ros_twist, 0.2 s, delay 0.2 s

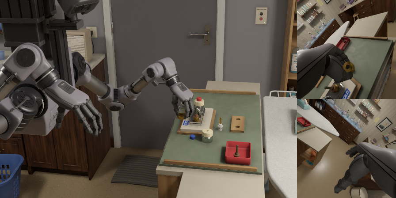R 305 -370 416, 0 0 -100, 100 0 0, 96, tips 15 -12 123, 26 105 124, 5 106 125, -16 106 122, -40 102 103. L 484 335 129, 0 0 -100, -87 50 0, 30, tips 15 -25 124, 23 -71 125, 5 -69 125, -12 -43 56, -28 -40 51. Base. Camera 728 -1313 927, -21 89 -40, 98 21 -4

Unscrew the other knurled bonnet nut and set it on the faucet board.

right_twist: {linear: {x: 0.000, y: 0.000, z: 0.000}, angular: {x: 0.00, y: 0.00, z: 0.00}}
right_gripper: {position: 0.096}
right_thumb: {thumb_x: 0.000, thumb_y: 0.000, thumb_z: 0.000}
right_index: {index_x: 0.000, index_y: 0.000, index_z: 0.000}
right_middle: {middle_x: 0.000, middle_y: 0.000, middle_z: 0.000}
right_ring: {ring_x: 0.000, ring_y: 0.000, ring_z: 0.000}
right_little: {little_x: 0.000, little_y: 0.000, little_z: 0.000}
left_twist: {linear: {x: -0.008, y: -0.008, z: -0.171}, angular: {x: 0.00, y: 0.00, z: 0.00}}
left_gripper: {position: 0.014}
left_thumb: {thumb_x: 0.000, thumb_y: 0.000, thumb_z: 0.000}
left_index: {index_x: 0.000, index_y: 0.000, index_z: 0.000}
left_middle: {middle_x: 0.000, middle_y: 0.000, middle_z: 0.000}
left_ring: {ring_x: 0.000, ring_y: 0.000, ring_z: 0.000}
left_little: {little_x: 0.000, little_y: 0.000, little_z: 0.000}
cmd_vel: {linear: {x: 0.000, y: 0.000}, angular: {z: 0.00}}
